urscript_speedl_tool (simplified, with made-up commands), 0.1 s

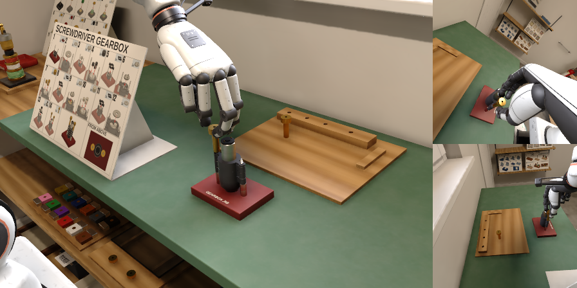R -40 408 822, -1 100 -1, 61 -1 -79, 33, tips 21 39 177, 34 94 178, 9 93 178, -14 58 94, -31 55 84. Base. Camera 566, -4 49 87, 100 8 0

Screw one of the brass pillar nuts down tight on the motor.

speedl(in_tool([-0.004, -0.005, 0.004, -0.01, 0.00, -1.95]), a=5)
rq_move(192)
set_thumb([0.000, 0.000, 0.000])
set_index([0.000, 0.000, 0.000])
set_middle([0.000, 0.000, 0.000])
set_ring([0.000, 0.000, 0.000])
set_little([0.000, 0.000, 0.000])
set_base([0.000, 0.000, 0.00])
